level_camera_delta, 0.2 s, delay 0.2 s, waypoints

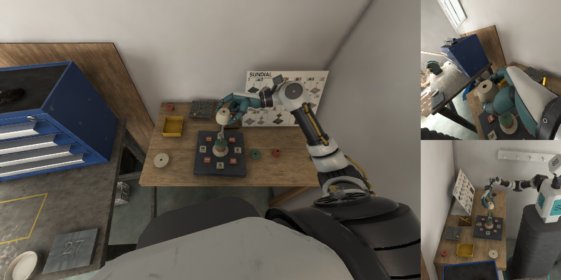R 52 394 379, -68 52 -51, -63 -6 78, 49, tips 15 15 124, 24 79 125, 6 79 126, -10 43 56, -22 42 51. Base. Camera 679, 0 82 57, 100 0 0

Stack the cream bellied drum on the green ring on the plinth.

R500569500501501500486t501520497i499490499m500488498r500500500l500500500 B500500500
